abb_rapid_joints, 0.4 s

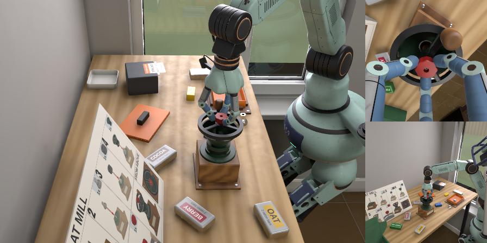R joints -33 17 80 -6 75 -136, 430 270 196, 0 0 -100, -99 17 0, 26, tips 0 -21 146, 19 10 146, -19 10 146. Torso joints 216. Base. Camera 725 1061 792, -19 -78 -59, -98 22 3
MoveAbsJ [-33.2,16.9,79.7,-5.6,75.2,-136.2], vmax, fine, tool0;
g_MoveTo 26.2;
Set_thumb [0.0,-20.9,145.9];
Set_index [18.8,9.6,145.9];
Set_middle [-18.8,10.0,145.8];
Set_torso [215.8];
Set_base [0.0,0.0,0.0];

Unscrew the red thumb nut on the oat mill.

MoveAbsJ [-33.2,16.7,79.9,-5.6,75.1,-137.3], vmax, fine, tool0;
g_MoveTo 27.6;
Set_thumb [0.0,-23.2,146.1];
Set_index [20.9,10.4,146.1];
Set_middle [-21.0,10.8,146.1];
Set_base [-0.1,0.0,0.0];
